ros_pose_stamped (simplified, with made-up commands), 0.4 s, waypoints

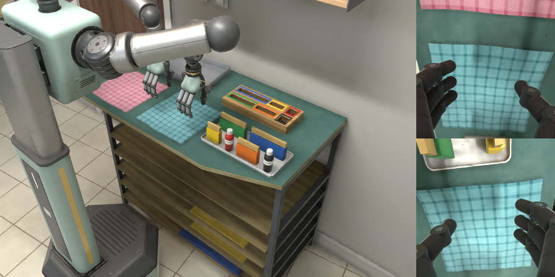R 395 -280 99, -1 -1 -100, -100 1 1, 78, tips 0 -49 145, 23 47 146, 0 47 146, -23 47 146. L 395 -88 103, -1 0 -100, 100 0 -1, 78, tips 0 49 145, 23 -47 147, 0 -47 147, -23 -47 147. Base. Camera -532 -1175 1016, 57 51 -64, 66 -75 -1
right_pose: {position: {x: 0.3945, y: -0.2796, z: 0.0994}, orientation: {x: 0.705, y: -0.709, z: -0.001, w: 0.007}}
right_gripper: {position: 0.0782}
right_thumb: {thumb_x: 0.0000, thumb_y: -0.0492, thumb_z: 0.1452}
right_index: {index_x: 0.0230, index_y: 0.0467, index_z: 0.1463}
right_middle: {middle_x: 0.0000, middle_y: 0.0467, middle_z: 0.1463}
right_ring: {ring_x: -0.0230, ring_y: 0.0467, ring_z: 0.1463}
left_pose: {position: {x: 0.3951, y: -0.0884, z: 0.1034}, orientation: {x: -0.708, y: -0.706, z: 0.005, w: 0.006}}
left_gripper: {position: 0.0781}
left_thumb: {thumb_x: 0.0000, thumb_y: 0.0488, thumb_z: 0.1452}
left_index: {index_x: 0.0230, index_y: -0.0470, index_z: 0.1468}
left_middle: {middle_x: 0.0000, middle_y: -0.0470, middle_z: 0.1468}
left_ring: {ring_x: -0.0230, ring_y: -0.0470, ring_z: 0.1468}
base: {forward: 0.0000, left: 0.0000, turn_left: 0.000}

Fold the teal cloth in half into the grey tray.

right_pose: {position: {x: 0.3890, y: -0.2778, z: 0.0176}, orientation: {x: 0.705, y: -0.709, z: -0.002, w: 0.008}}
right_gripper: {position: 0.0790}
right_thumb: {thumb_x: 0.0000, thumb_y: -0.0491, thumb_z: 0.1451}
right_index: {index_x: 0.0230, index_y: 0.0471, index_z: 0.1463}
right_middle: {middle_x: 0.0000, middle_y: 0.0471, middle_z: 0.1463}
right_ring: {ring_x: -0.0230, ring_y: 0.0471, ring_z: 0.1463}
left_pose: {position: {x: 0.3900, y: -0.0899, z: 0.0216}, orientation: {x: -0.708, y: -0.706, z: 0.005, w: 0.006}}
left_gripper: {position: 0.0787}
left_thumb: {thumb_x: 0.0000, thumb_y: 0.0490, thumb_z: 0.1455}
left_index: {index_x: 0.0230, index_y: -0.0473, index_z: 0.1468}
left_middle: {middle_x: 0.0000, middle_y: -0.0473, middle_z: 0.1468}
left_ring: {ring_x: -0.0230, ring_y: -0.0473, ring_z: 0.1468}
base: {forward: 0.0000, left: -0.0001, turn_left: 0.000}
